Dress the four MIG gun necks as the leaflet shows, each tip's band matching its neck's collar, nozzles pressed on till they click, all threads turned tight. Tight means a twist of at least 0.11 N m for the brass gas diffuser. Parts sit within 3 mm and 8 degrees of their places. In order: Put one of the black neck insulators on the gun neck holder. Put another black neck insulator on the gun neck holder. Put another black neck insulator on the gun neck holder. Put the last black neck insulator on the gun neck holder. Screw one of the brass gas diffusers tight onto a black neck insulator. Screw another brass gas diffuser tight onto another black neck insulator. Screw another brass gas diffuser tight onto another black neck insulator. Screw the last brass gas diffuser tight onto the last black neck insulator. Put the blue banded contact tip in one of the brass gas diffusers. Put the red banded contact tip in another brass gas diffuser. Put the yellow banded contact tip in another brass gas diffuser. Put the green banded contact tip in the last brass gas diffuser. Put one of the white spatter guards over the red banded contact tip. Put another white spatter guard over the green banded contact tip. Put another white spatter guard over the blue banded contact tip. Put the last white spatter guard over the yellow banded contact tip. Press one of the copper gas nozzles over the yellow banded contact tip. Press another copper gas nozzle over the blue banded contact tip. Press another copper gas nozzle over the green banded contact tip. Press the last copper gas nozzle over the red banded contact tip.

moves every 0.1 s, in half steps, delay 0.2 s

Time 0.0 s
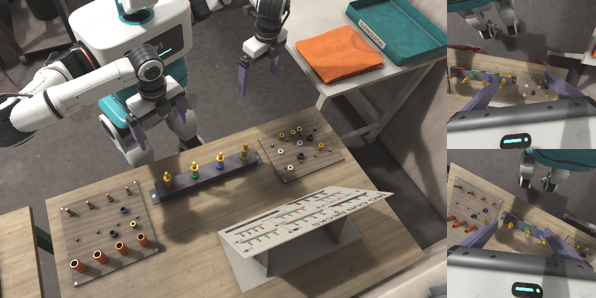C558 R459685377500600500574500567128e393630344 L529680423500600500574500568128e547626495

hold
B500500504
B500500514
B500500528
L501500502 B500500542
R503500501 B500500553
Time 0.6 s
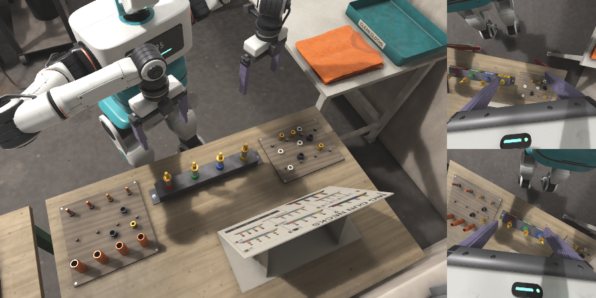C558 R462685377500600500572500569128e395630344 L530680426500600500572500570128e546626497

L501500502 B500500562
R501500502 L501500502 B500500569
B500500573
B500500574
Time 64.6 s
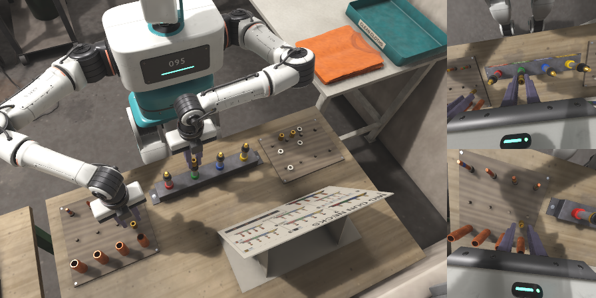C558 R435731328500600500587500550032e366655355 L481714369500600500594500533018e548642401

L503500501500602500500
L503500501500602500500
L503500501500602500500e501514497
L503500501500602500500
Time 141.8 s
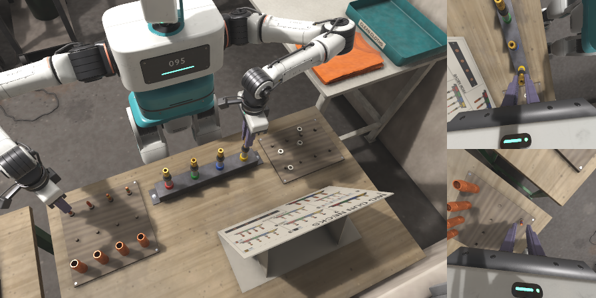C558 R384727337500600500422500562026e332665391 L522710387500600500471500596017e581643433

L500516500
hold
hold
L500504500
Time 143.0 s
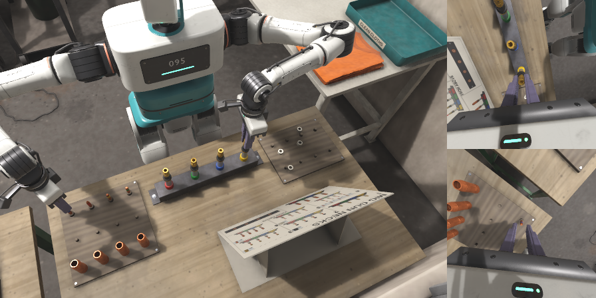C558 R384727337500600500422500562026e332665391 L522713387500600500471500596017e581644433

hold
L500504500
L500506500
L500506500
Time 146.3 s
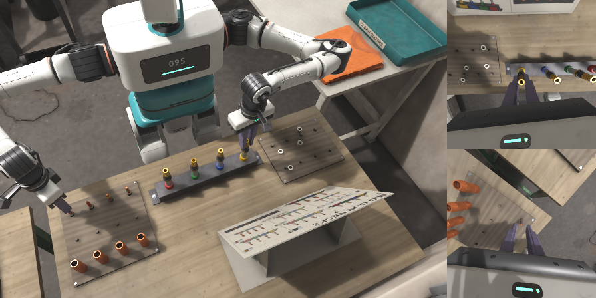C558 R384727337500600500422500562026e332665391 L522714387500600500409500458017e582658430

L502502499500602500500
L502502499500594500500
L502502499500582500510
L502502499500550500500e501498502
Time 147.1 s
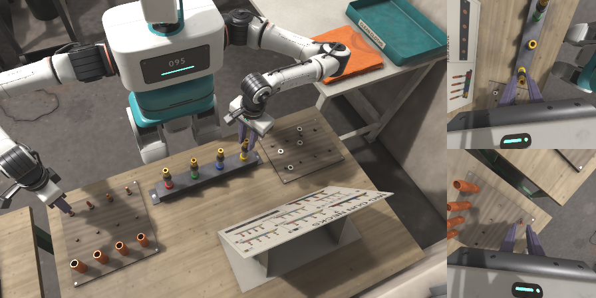C558 R384727337500600500422500562026e332665391 L522714387500600500426500568027e582660429

L500500500500434500500
L500500500500412500500
L500500500500402500500
L500500500500400500500e502490504
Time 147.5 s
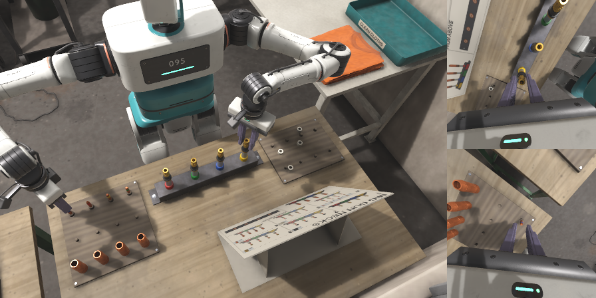C558 R384727337500600500422500562026e332665391 L522714387500600500412500547027e582660429

L500500500500398500500
L500500500500398500500
L500500500500398500500
L500500500500398500500e503486505
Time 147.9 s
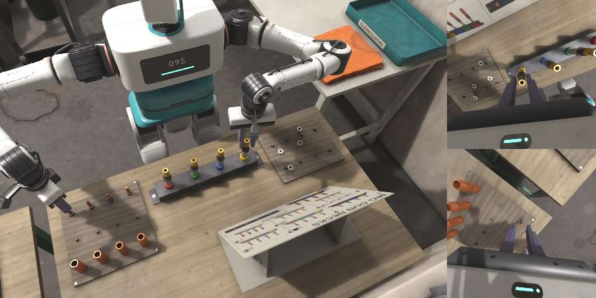C558 R384727337500600500422500562026e332665391 L522714387500600500403500474027e582659430

L500500500500400500500
L500500500500400500500
L500500500500398500500
L500500500500398500500
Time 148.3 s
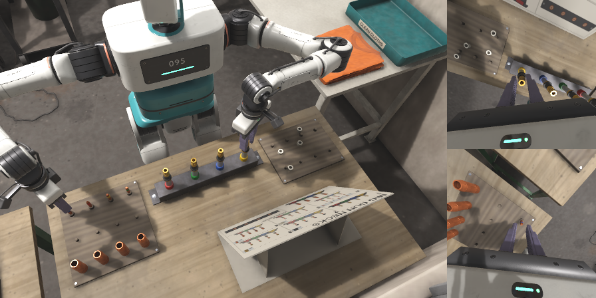C558 R384727337500600500422500562026e332665391 L522714387500600500448500415027e583656431

L498500501500398500500e498488501
L500500500502398499500
L500500500502398499500
L500500500500398500500e499486503
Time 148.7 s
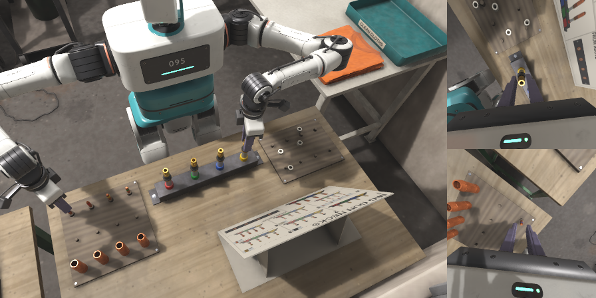C558 R384727337500600500422500562026e332665391 L522714387500600500522500402027e583655431

L500500500500400500500
L500498500500400500500
L500500500500398500500
L500500500500398500500e499488503
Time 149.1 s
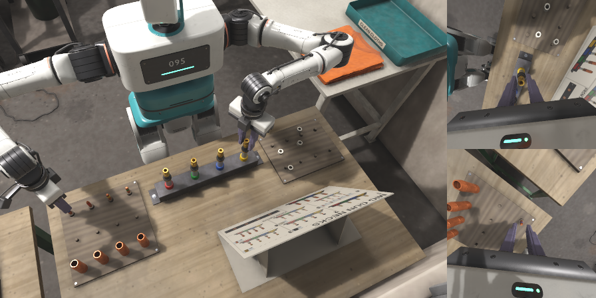C558 R384727337500600500422500562026e332666391 L522714387500600500583500445027e582652431

L500500500500400500500
L500500500500406500500
L500500500500420500500
L500500500500452500500
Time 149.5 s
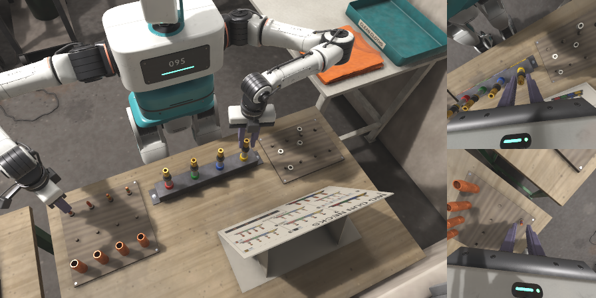C558 R384727337500600500422500562026e332666391 L522714387500600500598500518027e582650432

hold
hold
L500500500500500500473
hold
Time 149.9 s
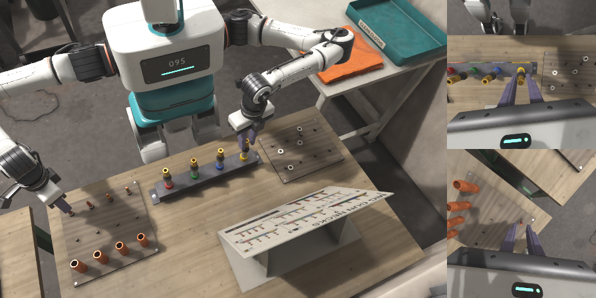C558 R384727337500600500422500562026e332666391 L522714387501600500584499554027e582650432

hold
hold
hold
hold
hold
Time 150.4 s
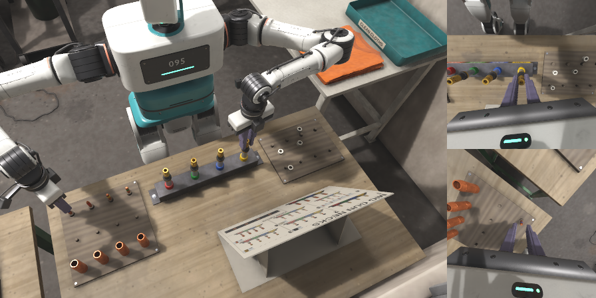C558 R384727337500600500422500562026e332666391 L522714387500600500584500554018e582650432

L501500502500500500500
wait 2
L501500502500534500500e501498502
L501500502500570500500
L501500502500590500500
L501500502500598500500
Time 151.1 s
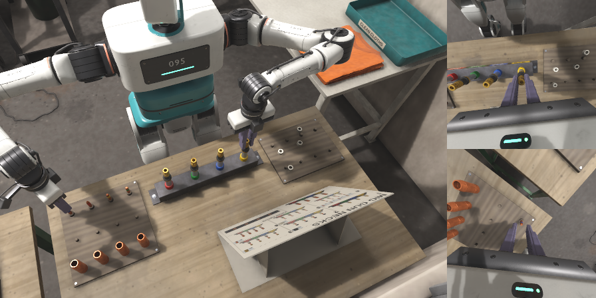C558 R384727337500600500422500562026e332665391 L522714387500600500592500538018e582650432

L501500502500602500500e503508501
L501500502500604500500
L503500501500604500500
L503500501500602500500
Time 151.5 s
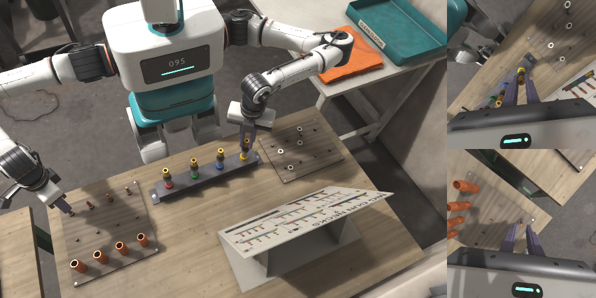C558 R384727337500600500422500562026e332665391 L522714387500600500594500467018e582652431

L503498501500602500500e500504500
L503498501500602500500
L503498501500602500500
L503498501500602500500
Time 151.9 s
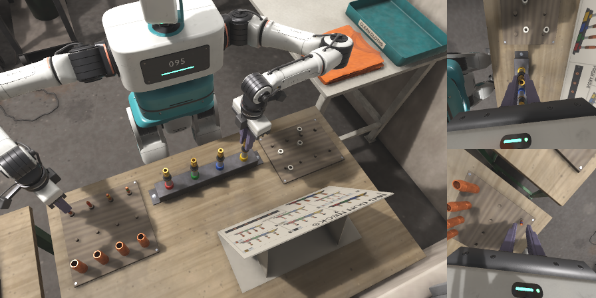C558 R384727337500600500422500562026e332666391 L522714387500600500545500411018e582654431

L503498501499602498500e498504496
L503498501499604498500
L503498501500604500500
L503498501500602500500
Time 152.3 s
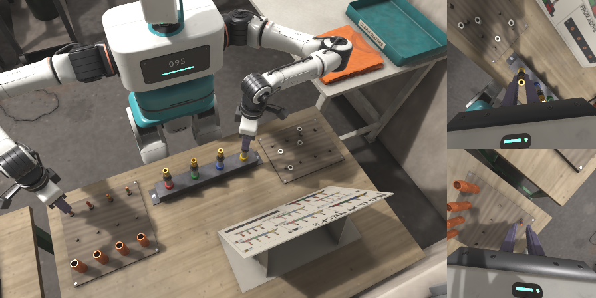C558 R384727337500600500422500562026e332666391 L522714387500600500471500404018e582656431

L503498501500602500500e500502500
L502498499500602500500
L502498499498602501500
L502498499498602501500
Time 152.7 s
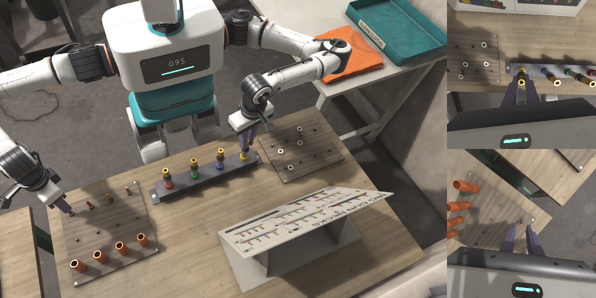C558 R384727337500600500422500562026e332665391 L522714387500600500412500452018e582658430

L502498499500602500500
L502498499500600500500e499504498
L502498499500594500500
L502498499500580500510
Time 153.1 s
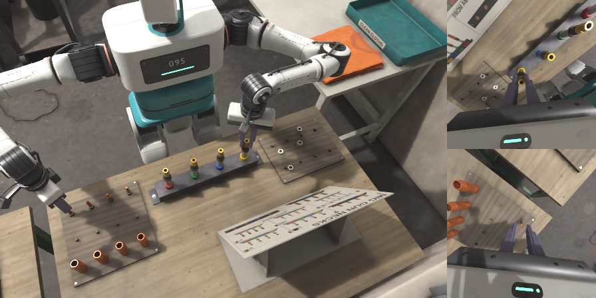C558 R384727337500600500422500562026e332665391 L522714387500600500404500526018e582660430

L502498499500548500500
hold
hold
hold
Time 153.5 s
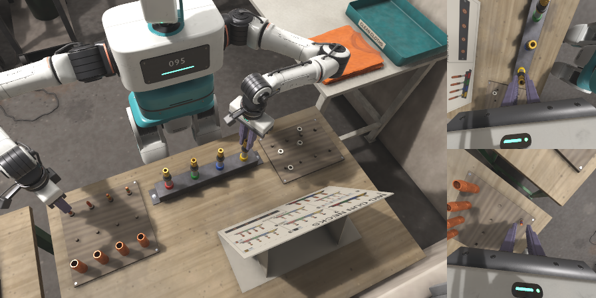C558 R384727337500600500422500562026e332665391 L522714387500600500427500568018e582661429

hold
hold
hold
L498500501500494500500
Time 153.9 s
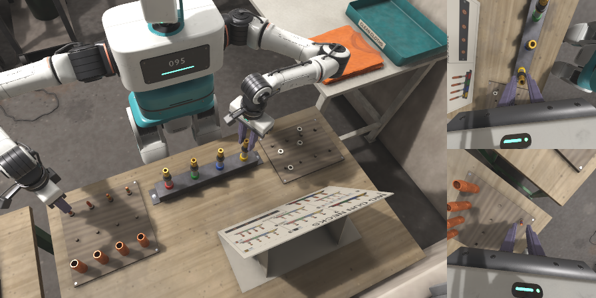C558 R384727337500600500422500562026e332665391 L522714387500600500427500568028e582661429

L498500501500466500500
L500500500500434500500e502490504
L500500500500412500500
L500500500500404500500
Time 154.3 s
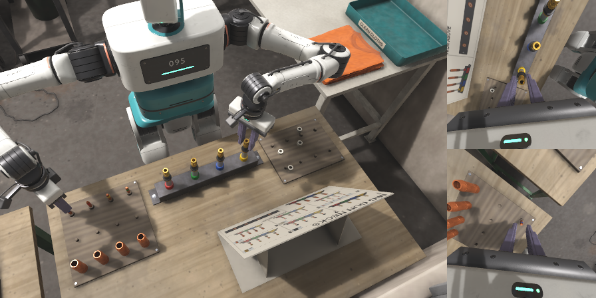C558 R384727337500600500422500562026e332665391 L522714387500600500416500554028e582661429

L500500500500400500500
L500500500500398500500e502488504
L500500500500398500500
L500500500500398500500
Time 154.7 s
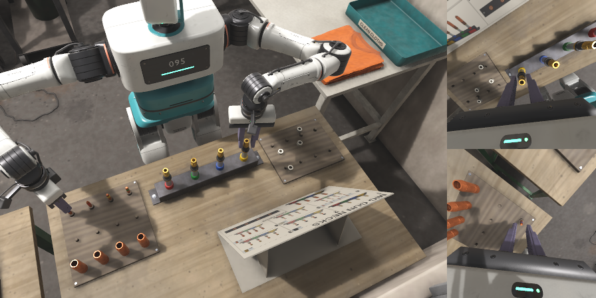C558 R384727337500600500422500562026e332666391 L522714387500600500401500484028e582659430

L500500500500398500500
L500500500500398500500e498490501
L500500500500398500500
L500500500500400500500
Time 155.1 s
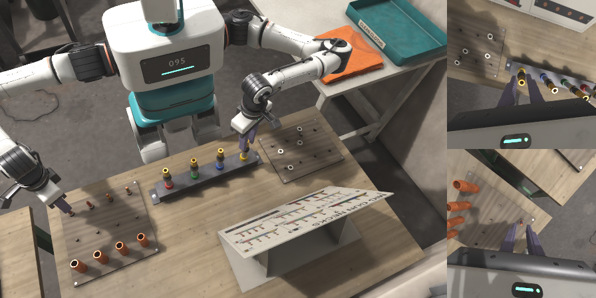C558 R384727337500600500422500562026e332665391 L522714387500600500440500420028e582658430

L500500500500400500500e498488501
L500500500500398500500
L500500500500398500500
L500500500500398500500
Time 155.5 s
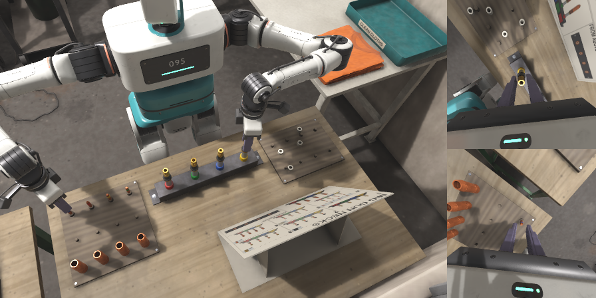C558 R384727337500600500422500562026e332666391 L522714387500600500512500401028e582655431

L498500501501398502500e499486503
L498500501501398502500
L501498502502398499500
L500500500502400499500
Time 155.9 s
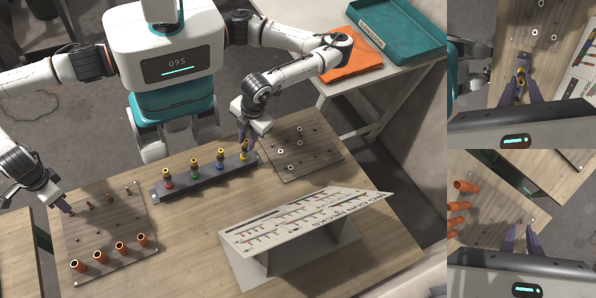C558 R384727337500600500422500562026e332665391 L522714387500600500578500437028e582653431

L500500500500400500500e499488503
L500500500500400500500
L500500500500406500500
L500500500500420500500
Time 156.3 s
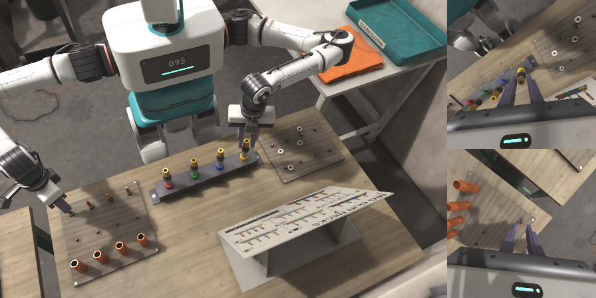C558 R384727337500600500422500562026e332665391 L522714387500600500600500508028e582651431

L500500500500452500500
hold
hold
L500500500500500500472
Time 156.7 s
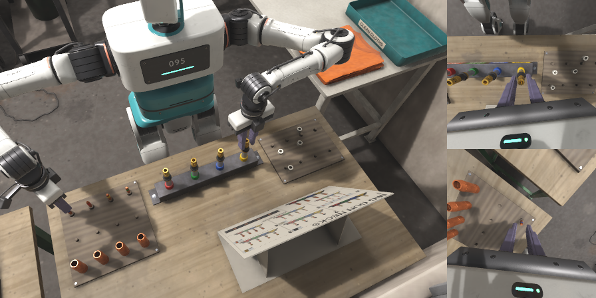C558 R384727337500600500422500562026e332665391 L522714387500600500585500553028e582650432

hold
hold
hold
L502500499500506500500
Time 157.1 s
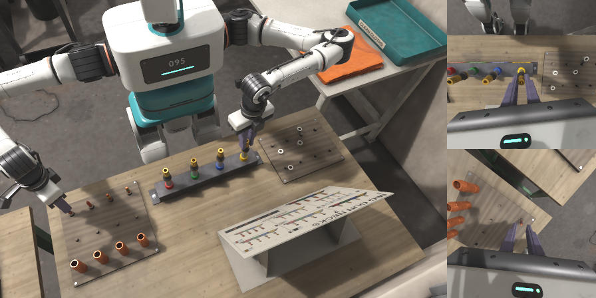C558 R384727337500600500422500562026e332665391 L522714387500600500584500554018e582650432

L502500499500534500500e501498502
L502500499500566500500
L502500499500588500500
L502500499500598500500
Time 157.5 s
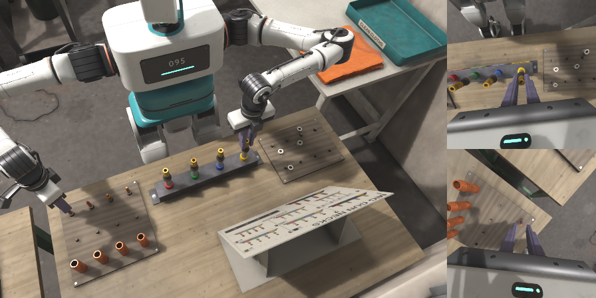C558 R384727337500600500422500562026e332665391 L522714387500600500593500538018e582650432

L502500499500600500500e503506501
L502498499500600500500
L502498499500602500500
L502498499500602500500
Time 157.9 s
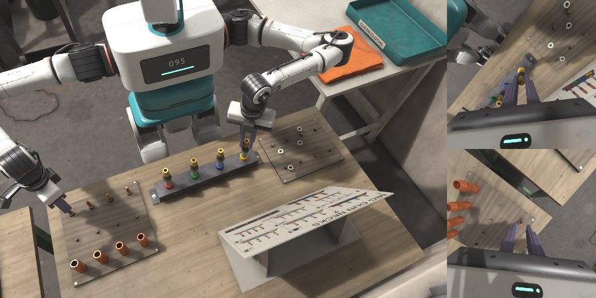C558 R384727337500600500422500562026e332665391 L522714387500600500594500467018e582652431

L502498499500602500500e503506501
L502498499500602500500
L503498501500602500500
L503498501500602500500
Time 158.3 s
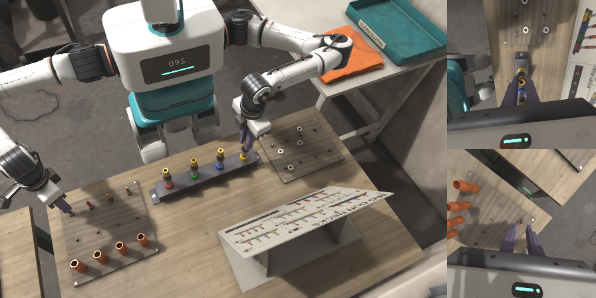C558 R384727337500600500422500562026e332666391 L522714387500600500544500410018e582654431

L501498502500600500500e503508501
L500498500500600500500
L500498500500602500500
L503498501500602500500e500504500
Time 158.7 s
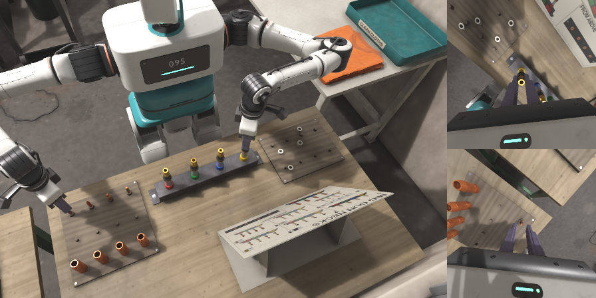C558 R384727337500600500422500562026e332666391 L522714387500600500470500404018e582656430

L503498501500602500500
L503498501500602500500
L501498502500602500500
L501498502500602500500e500504500
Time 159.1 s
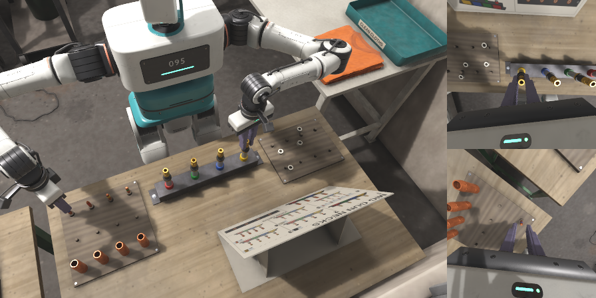C558 R384727337500600500422500562026e332665391 L522714387500600500412500452018e582658430

L501498502500602500500
L503498501500600500500
L503498501500594500500
L503498501500580500500e501498502
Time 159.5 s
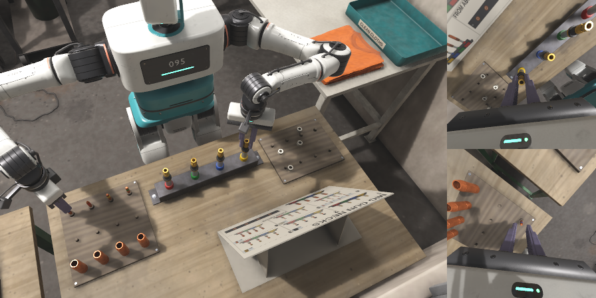C558 R384727337500600500422500562026e332666391 L522714387500600500404500526018e582660430

L503498501500548500500
hold
hold
hold
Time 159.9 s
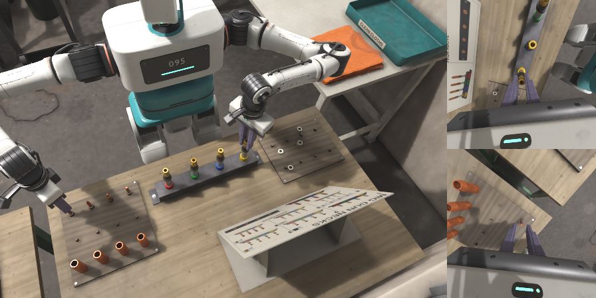C558 R384727337500600500422500562026e332666391 L522714387500600500427500568018e582660430

L503498501500500500510
hold
hold
L500498500
L498500501502478499500
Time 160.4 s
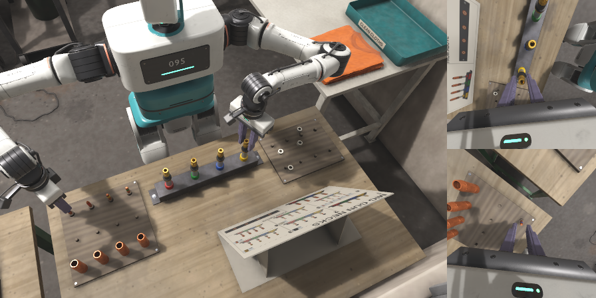C558 R384727337500600500422500562026e332666391 L522714387500600500427500568028e582661430

L498500501502444499500
L500500500500416500500
L500500500500400500500
L500500500500392500500
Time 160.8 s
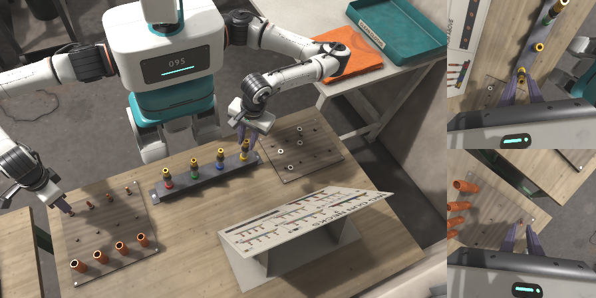C558 R384727337500600500422500562026e332666391 L522714387500600500411500545028e582660429

L500500500500390500500e503486505
L500500500500390500500
L500500500500392500500
L500500500500392500500
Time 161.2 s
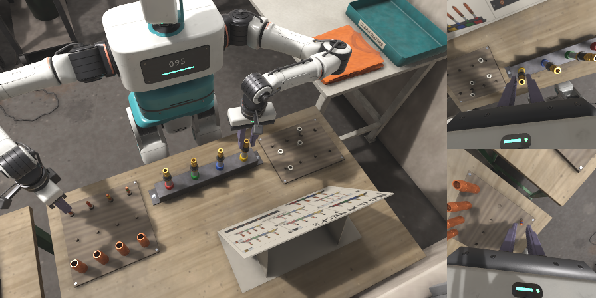C558 R384727337500600500422500562026e332666391 L522714387500600500406500467028e582659430

L500500500500390500500
L500500500500390500500e498488501
L500500500500390500500
L500500500500390500500
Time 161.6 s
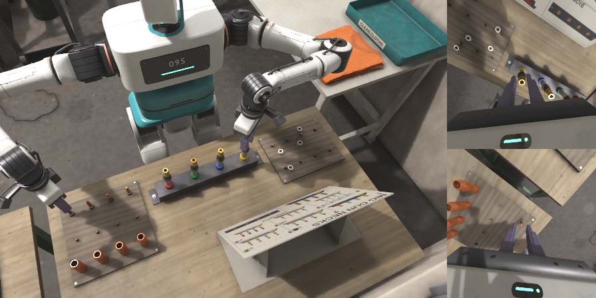C558 R384727337500600500422500562026e332666391 L522714387500600500460500408028e583657430

L500500500500390500500e498488501
L500500500502392499500
L500500500500392500500
L500500500500390500500e499486503
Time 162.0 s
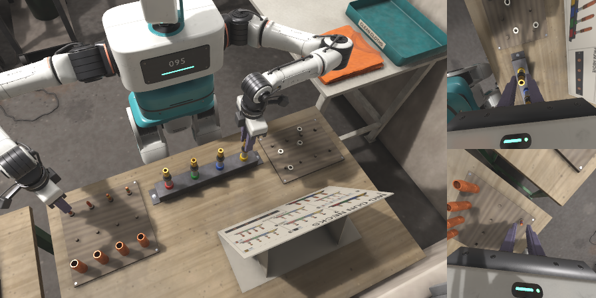C558 R384727337500600500422500562026e332665391 L522714387500600500540500409028e583655431

L500500500501390502500
L500498500500390500500
L500500500500390500500
L498500501500392500500e499486503
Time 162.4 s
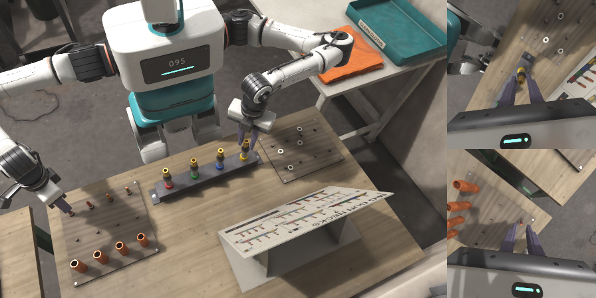C558 R384727337500600500422500562026e332665391 L522714387500600500595500468028e582652432

L500500500500392500500
L500500500500396500500
L500500500501404502500
L500500500501430502500e500488504
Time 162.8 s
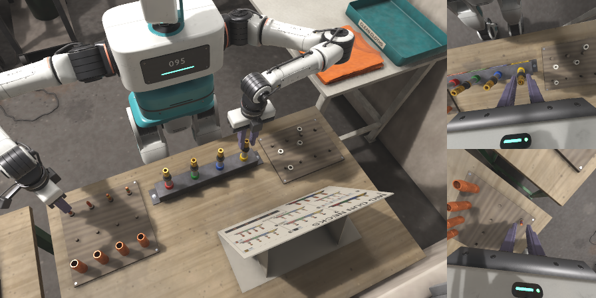C558 R384727337500600500422500562026e332665391 L522714387501600500588500547028e582650432

L500500500500466500500
hold
hold
L500500500500502500472
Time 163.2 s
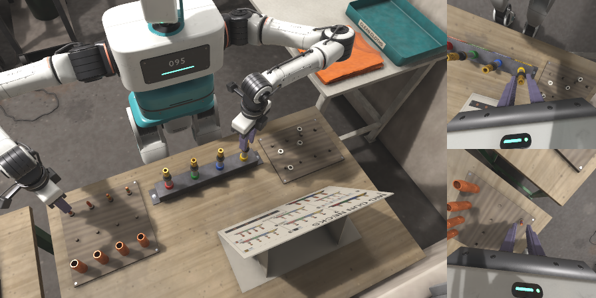C558 R384727337500600500422500562026e332665391 L522714387500600500562500579028e582648432

hold
L500500500500500500500
hold
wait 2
L502500499500518500500
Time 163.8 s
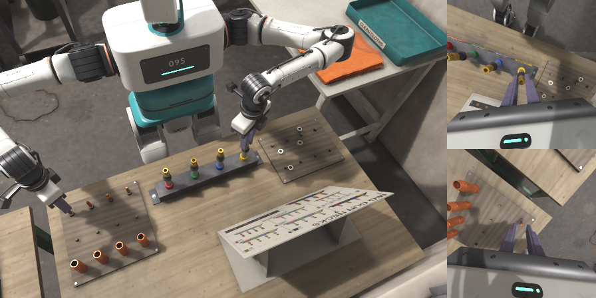C558 R384727337500600500422500562026e332665391 L522714387500600500562500579018e582648432

L502500499500550500500
L502500499500578500500
L503500501500594500500
L503500501500600500500
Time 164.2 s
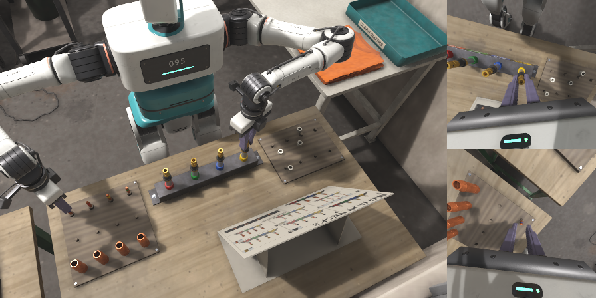C558 R384727337500600500422500562026e332665391 L522714387500600500575500567018e582649432

L503500501500600500500e499506498
L502500499500602500500
L503500501500602500500
L503500501500602500500
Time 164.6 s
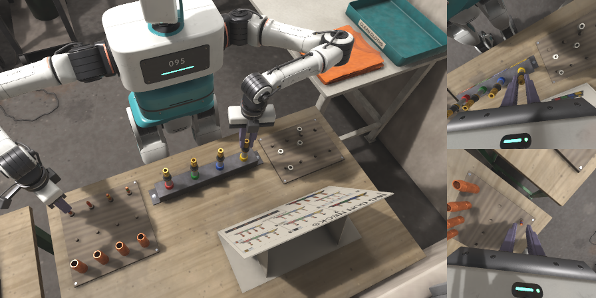C558 R384727337500600500422500562026e332665391 L522714387500600500600500500018e582651432

L503500501500602500500e499506498
L503500501500602500500
L503498501500600500500
L503498501500600500500
